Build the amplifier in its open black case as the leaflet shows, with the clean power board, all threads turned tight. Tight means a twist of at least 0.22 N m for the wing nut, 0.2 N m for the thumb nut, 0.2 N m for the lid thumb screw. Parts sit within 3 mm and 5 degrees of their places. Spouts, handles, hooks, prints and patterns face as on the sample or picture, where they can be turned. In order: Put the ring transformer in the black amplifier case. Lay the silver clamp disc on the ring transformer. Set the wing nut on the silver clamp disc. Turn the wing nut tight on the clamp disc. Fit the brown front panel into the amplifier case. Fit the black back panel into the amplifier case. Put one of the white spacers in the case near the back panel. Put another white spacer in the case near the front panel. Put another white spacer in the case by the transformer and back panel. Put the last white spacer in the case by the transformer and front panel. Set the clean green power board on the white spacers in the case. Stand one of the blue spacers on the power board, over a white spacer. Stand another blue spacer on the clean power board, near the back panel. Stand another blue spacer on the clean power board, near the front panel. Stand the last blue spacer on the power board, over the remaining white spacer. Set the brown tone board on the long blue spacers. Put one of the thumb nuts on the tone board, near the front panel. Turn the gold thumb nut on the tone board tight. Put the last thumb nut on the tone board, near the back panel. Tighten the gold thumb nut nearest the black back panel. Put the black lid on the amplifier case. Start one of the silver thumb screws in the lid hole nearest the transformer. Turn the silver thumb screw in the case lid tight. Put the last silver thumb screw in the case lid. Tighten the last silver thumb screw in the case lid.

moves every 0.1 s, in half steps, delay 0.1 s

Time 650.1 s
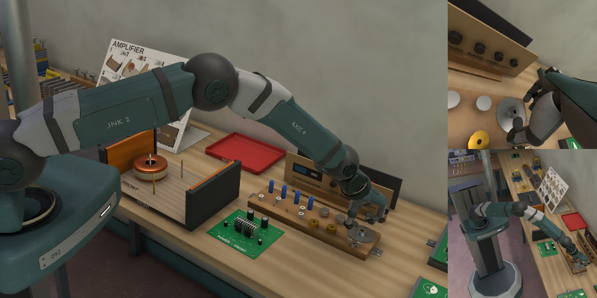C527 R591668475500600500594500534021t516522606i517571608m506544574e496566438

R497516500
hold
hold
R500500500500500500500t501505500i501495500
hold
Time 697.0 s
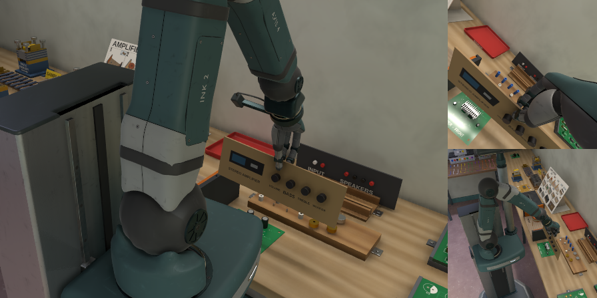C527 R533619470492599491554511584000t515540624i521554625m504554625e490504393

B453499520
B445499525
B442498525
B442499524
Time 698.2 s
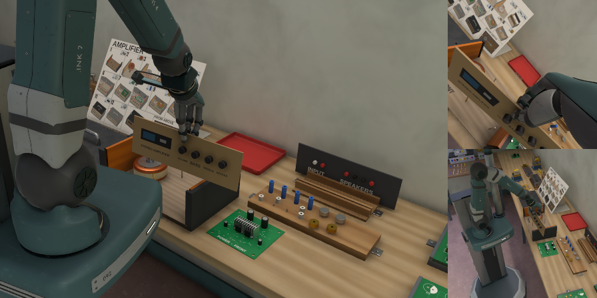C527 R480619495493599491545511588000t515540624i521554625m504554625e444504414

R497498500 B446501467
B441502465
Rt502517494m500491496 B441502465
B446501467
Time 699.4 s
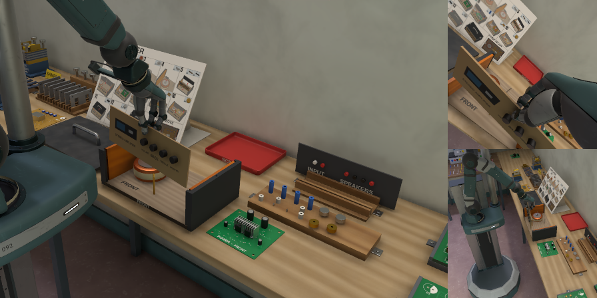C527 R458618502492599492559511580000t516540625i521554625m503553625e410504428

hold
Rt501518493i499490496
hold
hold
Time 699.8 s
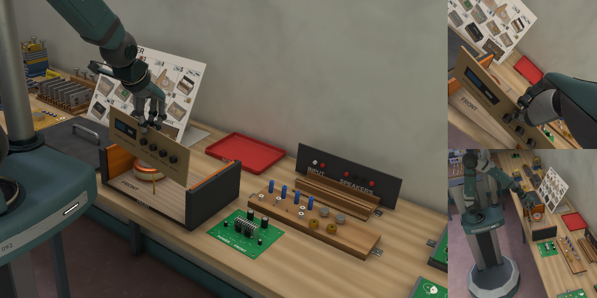C527 R458618502492599492559511580000t515540625i521554625m503553625e410504428

hold
R497502500499496499500
R496504501499492496500
R496504501499490496500
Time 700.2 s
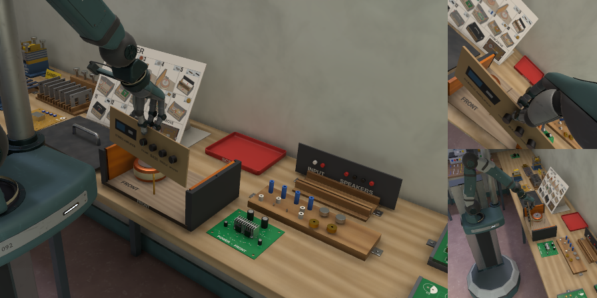C527 R457619502494599491557511581000t515540625i521554625m503553625e410504429

R494504500499490496500
R494506500499490496500
R496506501496490496500
R497508503497492497500
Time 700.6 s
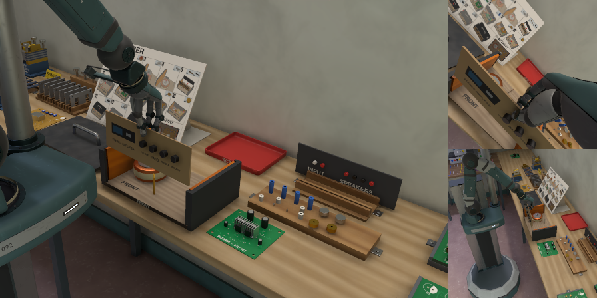C527 R457620503498599489551511585000t515540625i521554625m503553625e410504429

R498510504499496499500t500517493m502492495
R501508504
R503504506
R504502507
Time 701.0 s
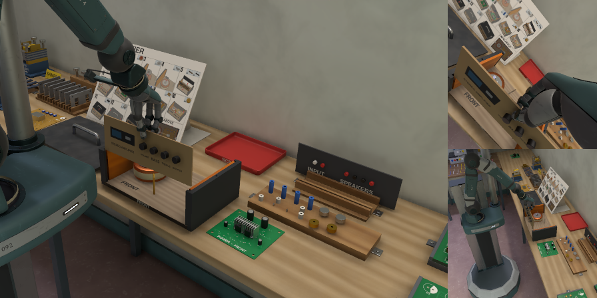C527 R457622504498599488550511586000t515540624i521554625m505553625e411504431

R503502506
R499504501
R493506496
R490506493503502500500
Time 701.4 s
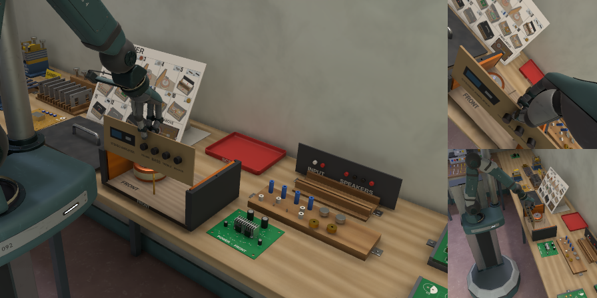C527 R456623504498599488550511586000t515540624i521554625m505553625e412505432

R490504493
hold
hold
hold
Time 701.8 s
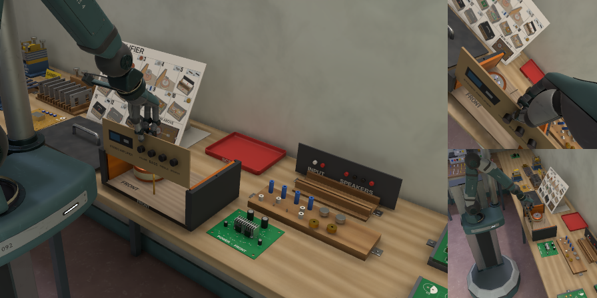C527 R455624503498599489550510586000t515540624i521554625m505553625e411504432

R499504499
R499508499
R499508501
R500504503
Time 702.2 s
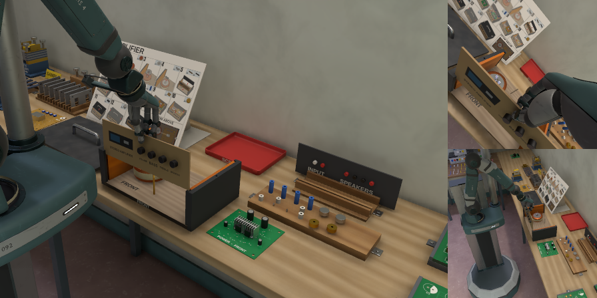C527 R455625503498599489550510586000t515540624i521554625m505553624e412505433

R501502504
R503500503
R503502503
hold
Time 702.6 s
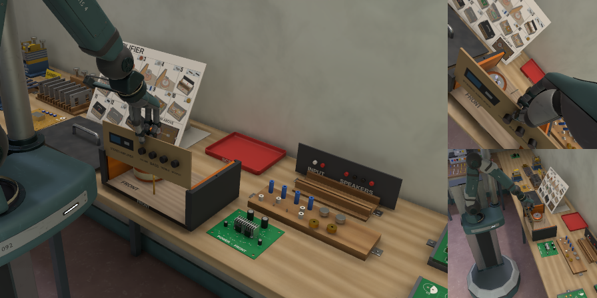C527 R456626504498599489550510586000t515540624i521554625m505553624e412505434

R500502500
R500502500
R500502500
hold
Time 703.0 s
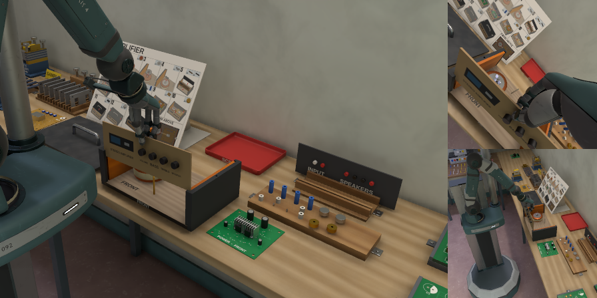C527 R456626503498599489550510586000t515540624i521554625m505553624e413505434

hold
hold
R499504499501500499500
R497508494504500496500
R496516490506500495500
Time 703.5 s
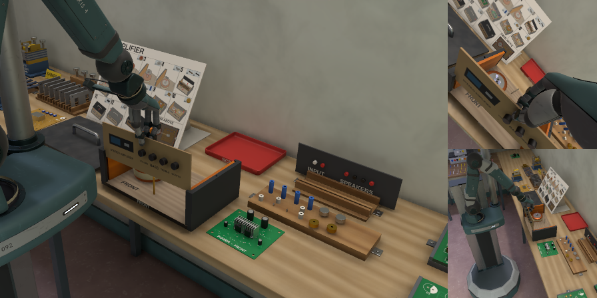C527 R455627503499600491550508586000t515540624i521554625m505553624e413505434

R496526490506500495500
R497548491504500496500
R502568493503500497500
R502576496
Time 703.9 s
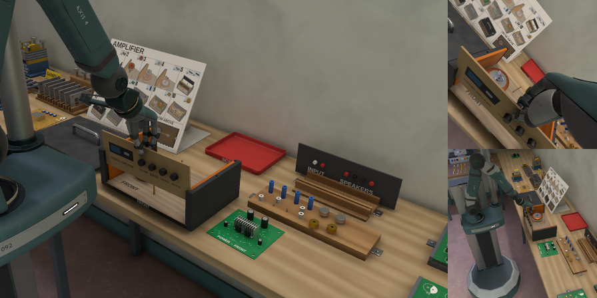C527 R455637502502600494551504586000t515540624i521554625m505553624e417508440

R500572497
R500552497
R500528497
hold
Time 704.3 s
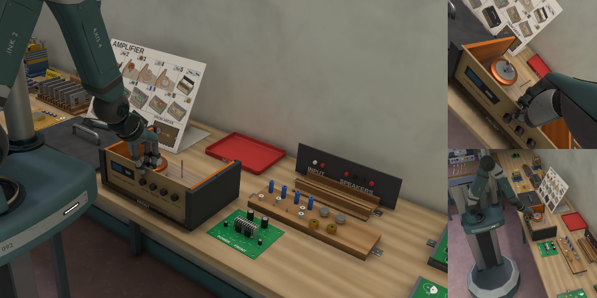C527 R455648502502600494551504586000t515540624i521554625m505553624e424513450

hold
R499500499
hold
Rt500513495i500492497m500494497
Rt500504499i500497499m500498499
Rt500499500i500501500m500501500
Rt500497500i500503500m500503500
Rt500495500i500505500m500505500
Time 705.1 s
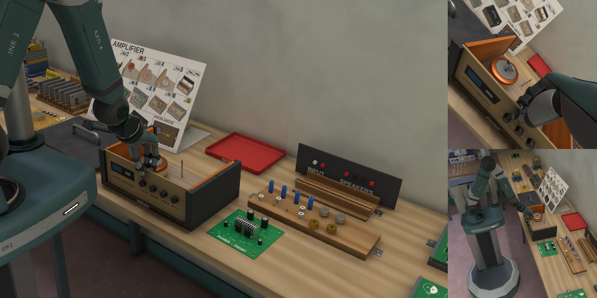C527 R455648501502600495551503586002t515539625i521556625m505554625e424513450

Rt500489500i500510500m500510500
Rt500492500m499509500
Ri500504500m499506500
hold
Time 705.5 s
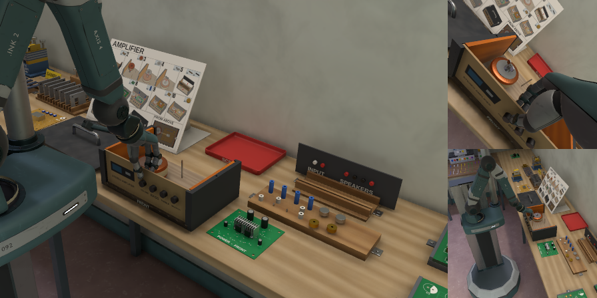C527 R455648501502600494551504586020t515530625i521565625m505564625e424513450

hold
R500498500
R500488500
R500474500
R499460499
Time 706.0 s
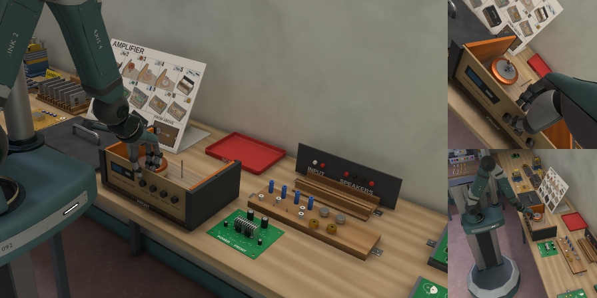C527 R455647501502600494551504586020t515529624i521564625m504565625e422512448

R500452500
R500460500
R500474500
R500486500
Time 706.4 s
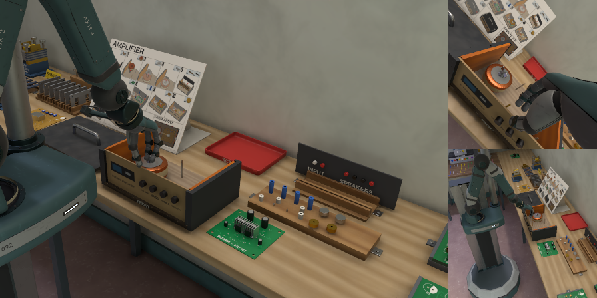C527 R455638501503600495551503586020t515529624i521564625m504565625e418508441

hold
hold
hold
B502500500
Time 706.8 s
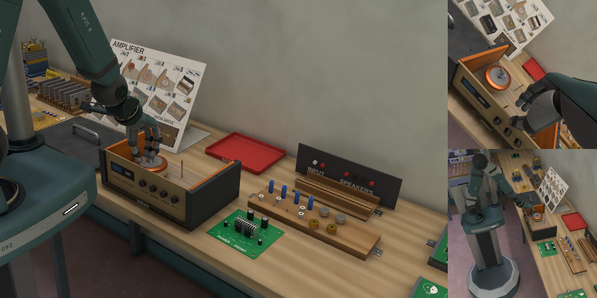C527 R455637501502600494551504586020t515529624i521564625m504565625e417508440

B507500501
B515500502
B524500504
B533500507
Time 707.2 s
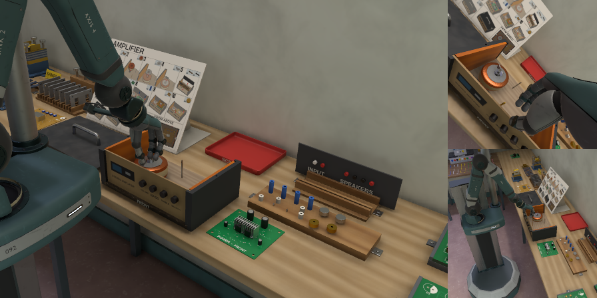C527 R460637498503600494551504586020t515529624i521564625m504565625e422508437

B540501509
B546501510
B552501508
B558501508
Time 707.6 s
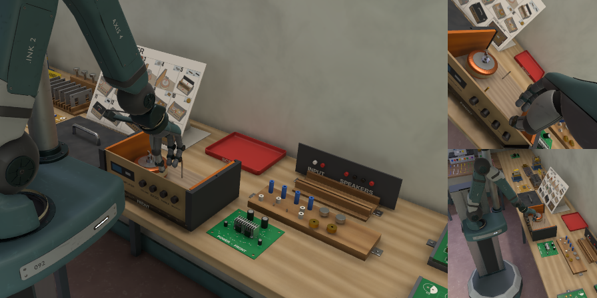C527 R475637490503600494549504587020t515529624i521564625m504565625e438508428

B563501508
B567501508
B569501508
B571501508
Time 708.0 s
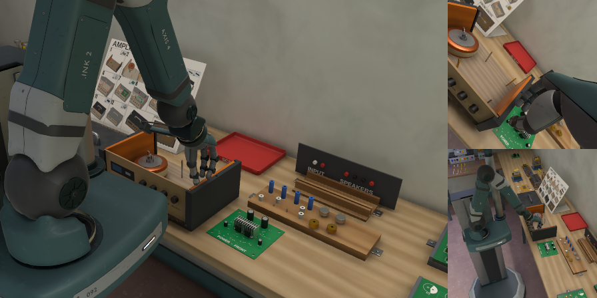C527 R498637477503600495547504588020t515529624i521564625m504565625e462508415

R500500500 B572501507
B573501507
B572501507
B569501507
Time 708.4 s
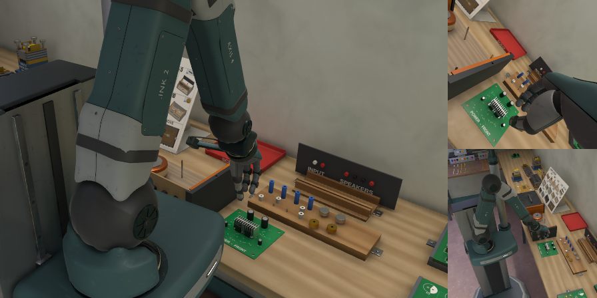C527 R523637464503600495544504589020t515529624i521564625m504565625e489508401

B565501507
B562501506
B557501505
B552500505
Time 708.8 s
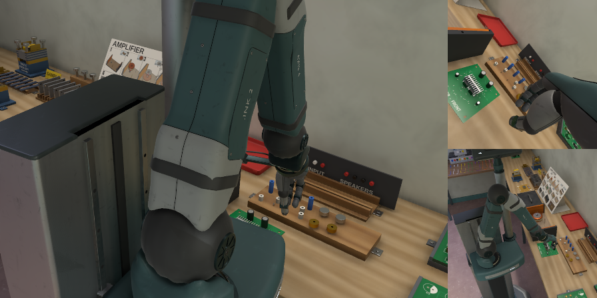C527 R545637454503600495542504590020t515529624i521564625m504565625e513508389

B545500504
B538500504
B531500504
B523500503
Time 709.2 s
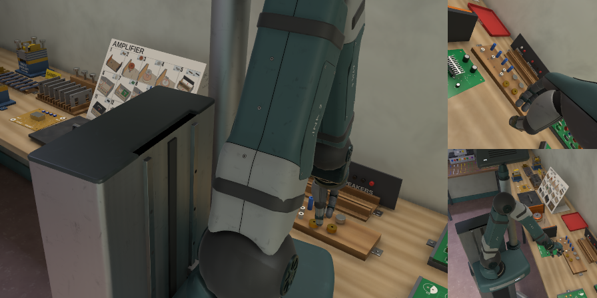C527 R559637447503600495542504591020t515529624i521564625m504565625e528508382

B514500502
B506500501
hold
hold
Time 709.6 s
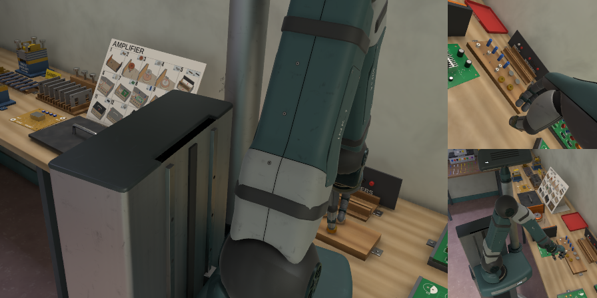C527 R562637446503600495541504591020t515529624i521564625m504565625e531508381

hold
R506500519501502501500
R514500542
R525500567503504503500
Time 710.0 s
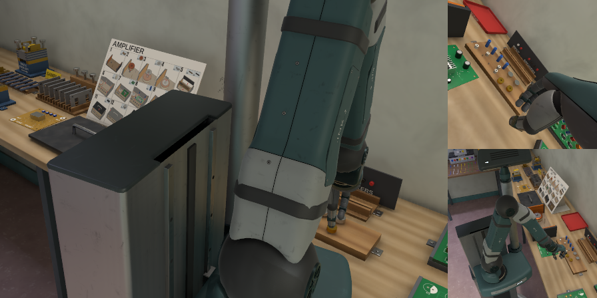C527 R564637450502600495542503591020t515529624i521564625m504565625e532509383

R532500587504506504500
R533502597505508506500
R533502600505508506500
R536500600505508506500
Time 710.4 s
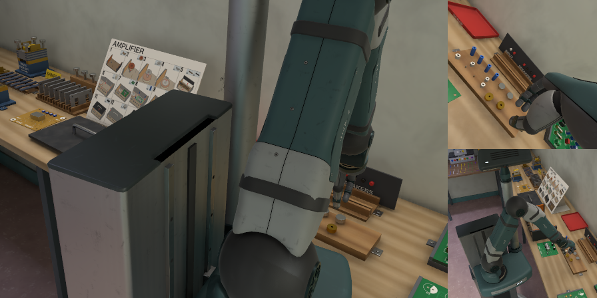C527 R571637469498600498546503589020t515529624i521564625m504565625e537515394

R535500599507508504500
R535500599507508504500
R535500599507508504500
R538500599505508506500
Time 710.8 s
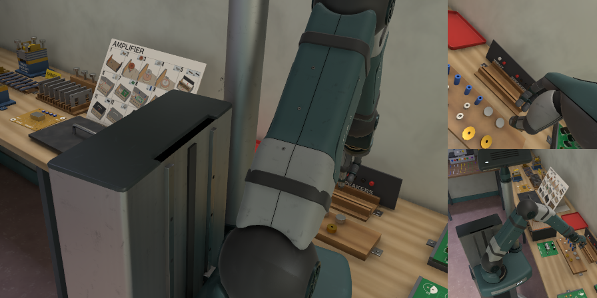C527 R579637491494600502551501586020t515529624i521564625m504565625e542524406

R536500598505508506500
R535500599507508504500
R535500599507508504500
R535500596507508504500
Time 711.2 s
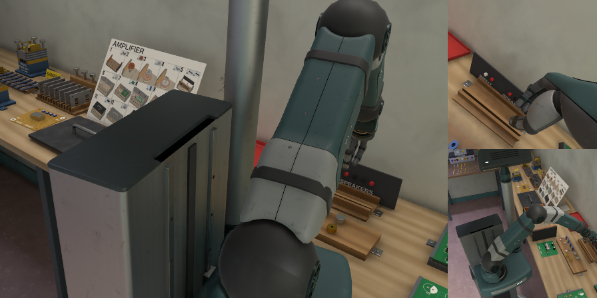C527 R587637512490599506556501583020t515529624i521564625m504565625e547537417

R532500590507508504500
R525500567
R515500543504504502500
R508500520
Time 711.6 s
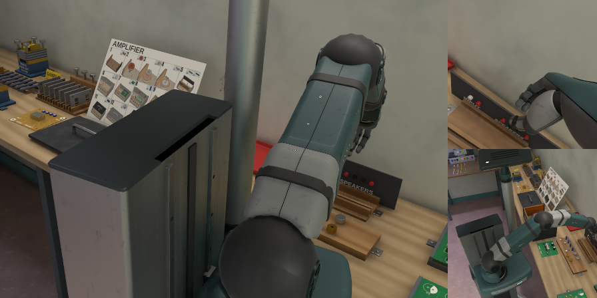C527 R592638527487599509560501580020t515529624i521564625m504565625e550551424

hold
R500500500
hold
R497502500
R494514503500498500500
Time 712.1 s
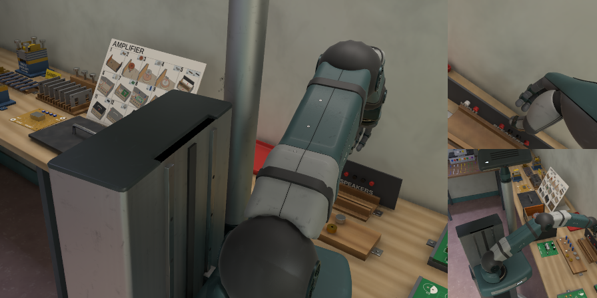C527 R592638528487599510560500580020t515529624i521564625m504565625e550551424

R488528505
R487542507500498500500
R490550504500498500500
R494544503
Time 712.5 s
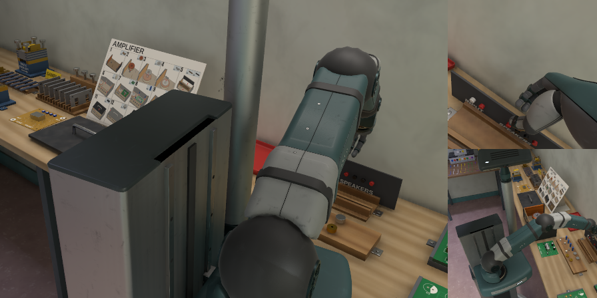C527 R590646529487599509559500581020t515529624i521564625m504565625e550556427

R499528501
R500512500
hold
hold
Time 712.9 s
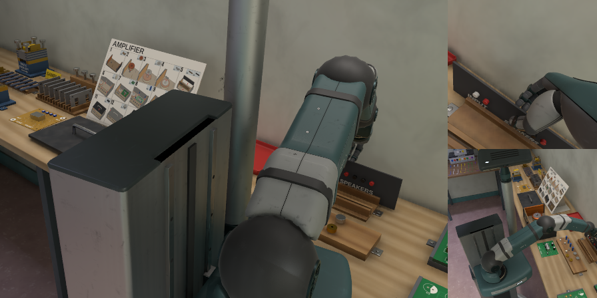C527 R590650529487599509559500581020t515529624i521564625m504565625e550558427

R503502497
R504504496
R504504496
hold
hold
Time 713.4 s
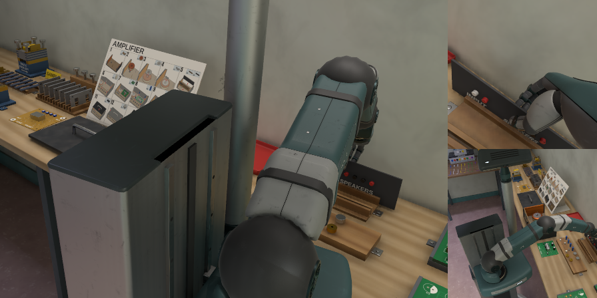C527 R591651529488599509559500581020t515529624i521564625m504565625e550559427

hold
Rt500505500i500495500m500496500
hold
Rt500505500i500495500
Rt500505500i500495500m500496500
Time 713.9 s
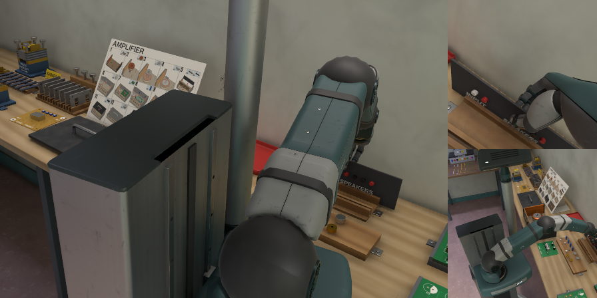C527 R591651529488599509559500581012t515534624i521560625m504561625e550559427

Rt500505500i500495500m500496501
Rt500505500i500495500m500496501
Rt500505500i500494500m500495500
Rt500505500i500496500m500494500
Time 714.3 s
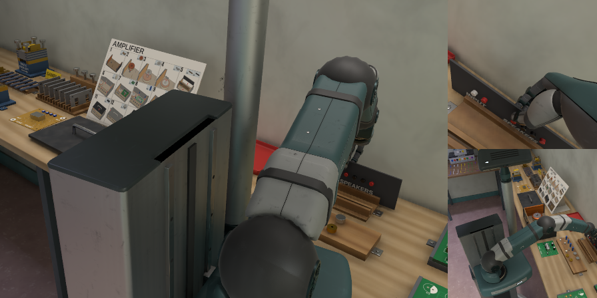C527 R591651529488599509559500581003t515538625i521555626m504557626e550559427

Rt500500499i500500499m500494500
Rt500506498i500495498m500499499
Rt501514495i499491497m500498498
Rt502521492i499487495m500496496
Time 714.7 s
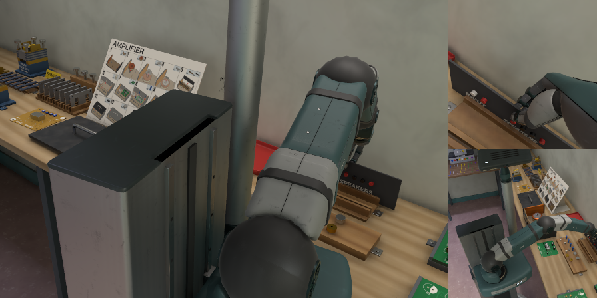C527 R591651529488599509559500581000t515539625i521553626m504554626e550559427

R500492500t502521492i499487495
R500476500m501495497
R500458500
R500446500
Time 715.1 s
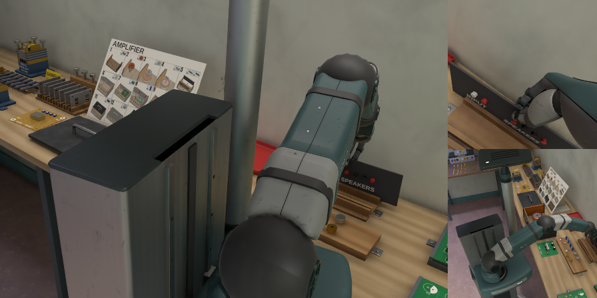C527 R591646529488599509559500581000t516540624i522553626m505554625e550556426

R499432493499498499500i498486494
R495412483496496498500
R487408460493492496500
R481420436492488494500
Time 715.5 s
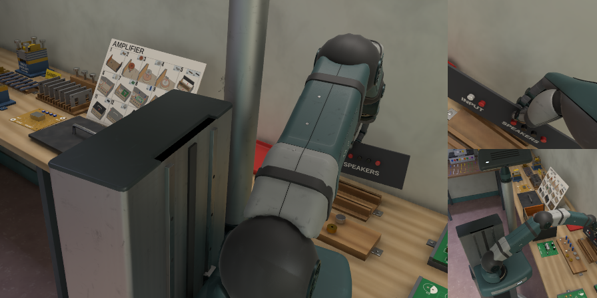C527 R589630525489599507556501583000t515540624i521553626m505555625e548544421

R476438416488486492500
R474450407485482492500
R471456404483480491500
R469460403483480491500
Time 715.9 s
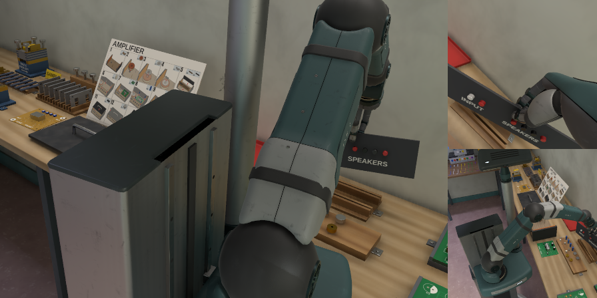C527 R584618506495600496546505589000t515540624i521553626m505555625e542526408

R469460403481476491500
R469462403476466489500
R472468411471456486500
R476476427466448487500
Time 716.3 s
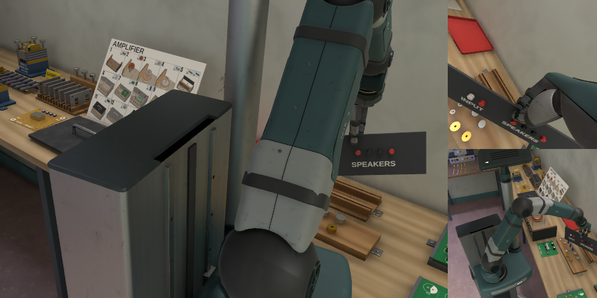C527 R578611485507598481525517595000t515540624i521553626m505555625e537515395

R481486450465444489500
R486496470466440490500
R489502483468438492500
R493506493470438495500
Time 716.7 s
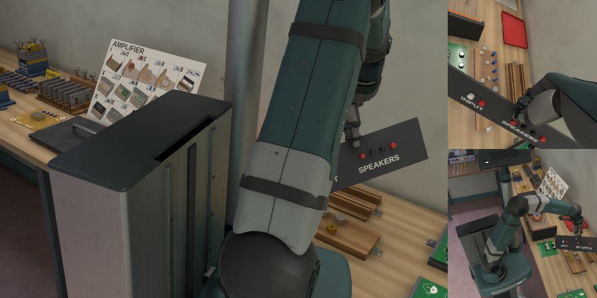C527 R575609477526590465486539591000t515540624i521553626m505555625e536515395

R496508498472438496500
R497512500472438499500
R497512500473438500500
R496510498476438503500
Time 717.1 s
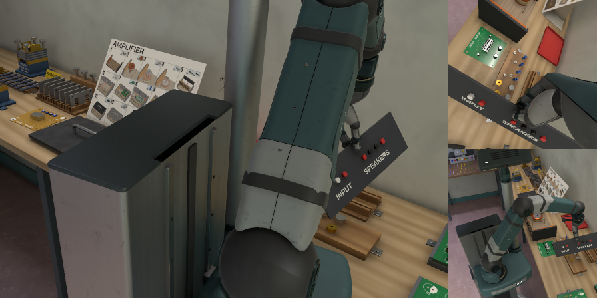C527 R575611476544582464450556566000t515540624i521553626m505555625e537520402

R497508497476438506500
R497508497477438508500t503519492m500493497
R499510499477438511500
R499508496477438513500
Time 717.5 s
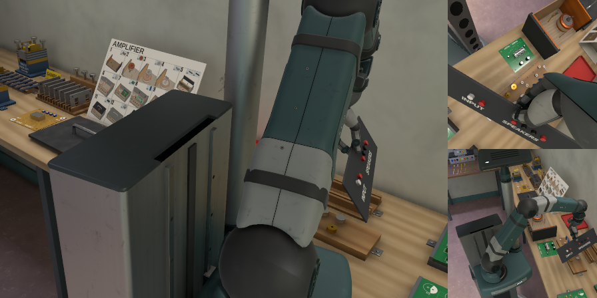C527 R575613476554580473424560526000t515540624i521553626m505555625e539525408

R500508497480438516500
R500508497481438518500
R500508497481438521500
R500506497482440525500
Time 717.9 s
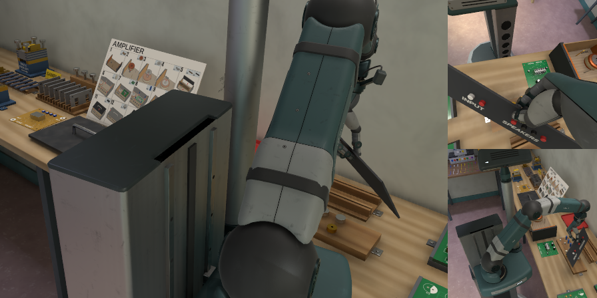C527 R576615476552584486415549480000t515540624i521553626m505555625e541531414

R501506499484440526500
R501508499483442529500
R501508499486444532500
R501508499487446534500
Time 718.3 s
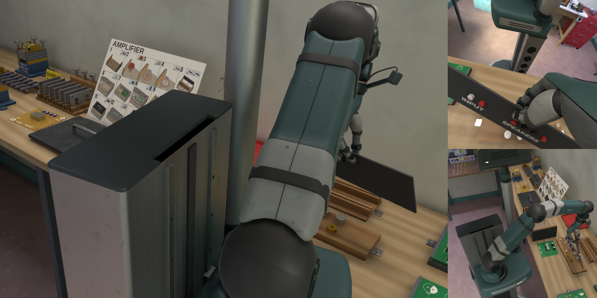C527 R576617476537593496425527440000t515540624i521553626m505555625e543538419

R501506499489456529500
R501504501494470522500
R500502500495482513500
hold
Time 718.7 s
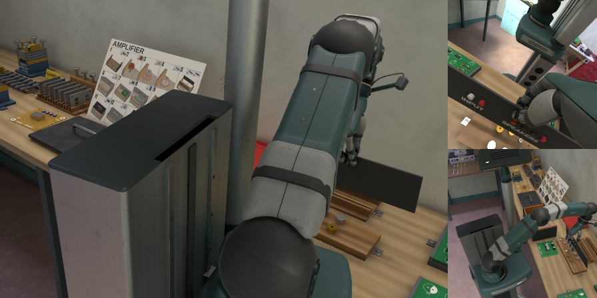C527 R576618476520598498438511422000t515540624i521553626m505555625e546544422

Rt504519493
R500498500500500500500
hold
R500500500
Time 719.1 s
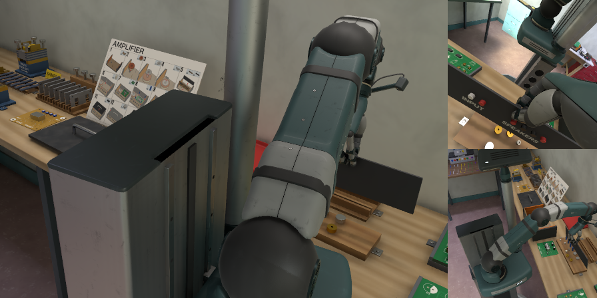C527 R576618476520598498439510422000t516540625i521553626m505555625e546544422

B497500498
B488500492
B475500483
B461501474
